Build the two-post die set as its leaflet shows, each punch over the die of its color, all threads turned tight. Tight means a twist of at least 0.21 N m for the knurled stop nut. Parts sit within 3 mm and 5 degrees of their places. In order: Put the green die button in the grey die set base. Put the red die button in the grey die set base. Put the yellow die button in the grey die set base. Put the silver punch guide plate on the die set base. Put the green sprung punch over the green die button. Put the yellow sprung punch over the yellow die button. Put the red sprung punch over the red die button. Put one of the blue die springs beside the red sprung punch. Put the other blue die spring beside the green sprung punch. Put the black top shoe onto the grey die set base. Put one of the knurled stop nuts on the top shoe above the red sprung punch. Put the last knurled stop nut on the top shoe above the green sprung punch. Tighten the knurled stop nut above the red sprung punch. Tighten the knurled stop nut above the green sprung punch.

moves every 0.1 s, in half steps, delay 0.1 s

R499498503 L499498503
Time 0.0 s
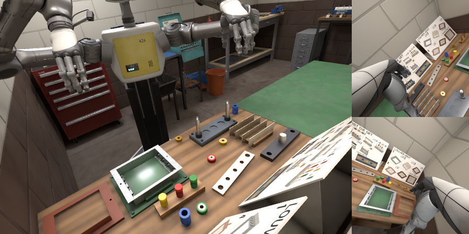C532 R424545385500600500531500405104t509490633i525612635m507613635r489613631e336529419 L542544418500600500469500595104t509510633i525388635m507387635r489387631e580539504

B502499505
B506498519
B512496537
B517494553
B521493563
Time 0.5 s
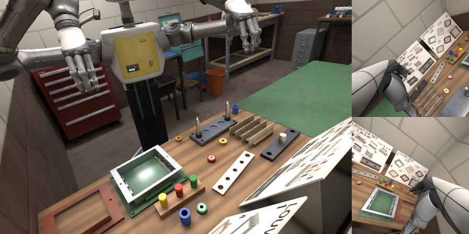C532 R438545381500600500540500408104t509490633i525612635m507613635r489613631e348529407 L552544425500600500460500592104t509510633i525388635m507387635r489387631e583539514

B523493567
B522493564
B518494556
B513496542
B507498523
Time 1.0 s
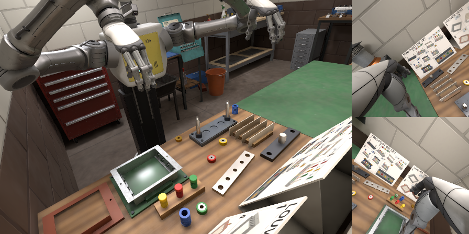C532 R471545375500600500557501418104t509490633i525612635m507613635r489613631e374529385 L574544441500600500443500582104t509510633i525388635m507387635r489387631e586539533

hold
hold
hold
hold
hold
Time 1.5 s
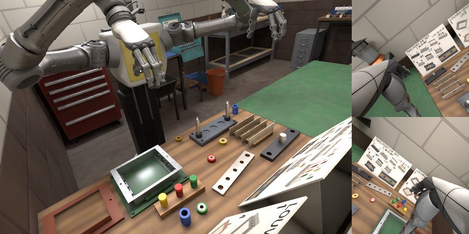C532 R474545376500600500559500419104t509490633i525612635m507613635r489613631e381529382 L576544444500600500441500581104t509510633i525388635m507387635r489387631e586539538

hold
hold
hold
hold
Lr500503500
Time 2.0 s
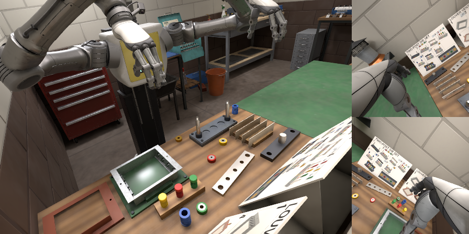C532 R474545376500600500559500419104t509490633i525612635m507613635r489613631e381529382 L576544444500600500441500581104t509510633i525388635m507387635r489387631e586539538

Lr499527500
Li501500500r499558481
Lr500563454
Lr501540446
Lr502514462
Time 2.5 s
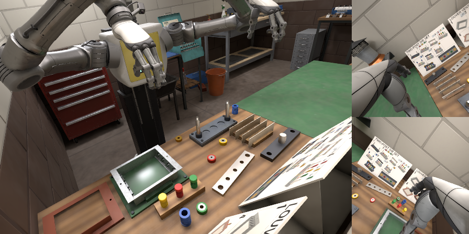C532 R475545376500600500559500419104t509490633i525612635m507613635r489613631e381529382 L576544444500600500441500581104t509510633i526388635m507387635r488452601e586539538

hold
Lr501501493
Lr500500495
Rr500498500
Rr499474500
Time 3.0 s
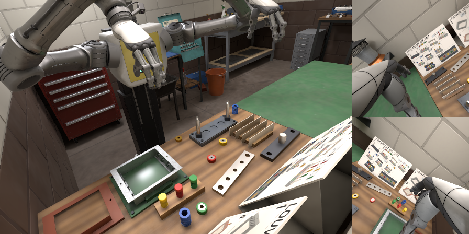C532 R475545376500600500559500419104t509490633i525612635m507613635r489613631e381529382 L576544444500600500441500581104t509510633i526388635m507387635r489457572e586539538

Ri501500500r499442481
Rr500436454
Rr501459445
Rr502486462
Rr501498485
